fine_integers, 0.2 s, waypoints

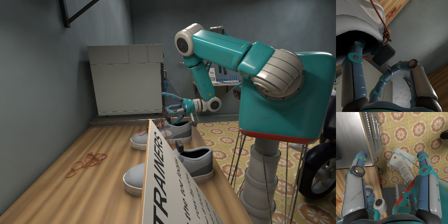R 302 -201 284, 1 0 -100, -94 34 -1, 126, tips 0 -73 123, 73 0 123, 0 72 123, -72 0 123. L 424 200 149, 82 57 -10, -57 82 0, 0, tips 0 6 111, 76 0 121, 0 -6 111, -76 0 122. Base. Camera 100 817 364, 43 -85 -30, -89 -45 -3
30188,-20115,28450,-17981,25716,-123,12610,0,-7254,12342,7303,0,12336,0,7241,12299,-7244,0,12340,42355,20032,14863,-5050,16132,4596,0,0,611,11125,7558,0,12139,0,-634,11127,-7564,0,12186,0,0,0

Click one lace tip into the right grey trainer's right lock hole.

30236,-20119,28438,-17984,25720,-116,12610,0,-7245,12346,7299,0,12362,0,7313,12303,-7237,0,12346,42292,19929,14076,-5043,16192,4585,0,0,-1089,9424,7576,0,12129,0,1848,8435,-7636,0,12106,4,-1,-4
